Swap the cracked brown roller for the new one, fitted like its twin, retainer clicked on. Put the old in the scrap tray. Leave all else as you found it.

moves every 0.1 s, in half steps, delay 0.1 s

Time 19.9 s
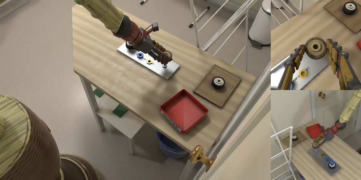C556 R522703435564576514521500402056e431565383

R524482408500514502500
R525500397500518502500
R527504397500518500500
R527502397500518500500
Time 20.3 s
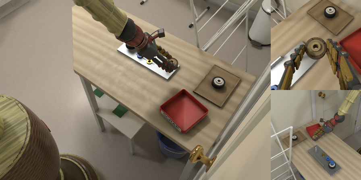C556 R527699417564577507511500401056e433560375

R526500397500518500500
R526500397498518500500
R526500397498516500500
R525512401500516500500
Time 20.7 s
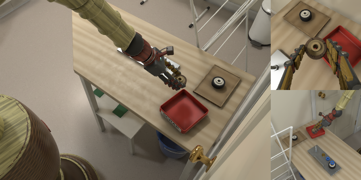C556 R533700395564577499498500400056e437560365

R522530408500516500500
R514544433498512500500
R507548467
R499534490
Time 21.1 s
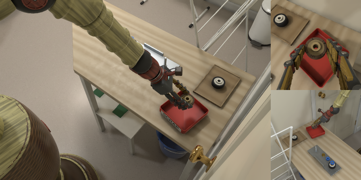C556 R538706376563577493488500401056e442564358

R496512499
hold
hold
hold
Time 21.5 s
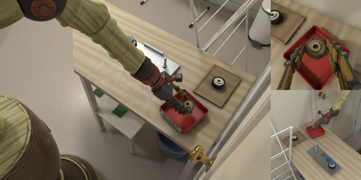C556 R539711375563577492487500401056e443568358

hold
R498496500500502500500
R496496501
hold
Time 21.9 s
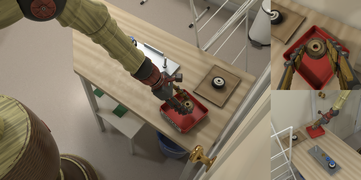C556 R539711374563577491487500401056e443568358

R498496502
hold
hold
R496512499
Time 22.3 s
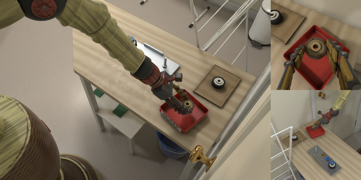C556 R539711375563577491486500401056e443568359

R494528499
R492538499
R492538501500498498506
R494528499
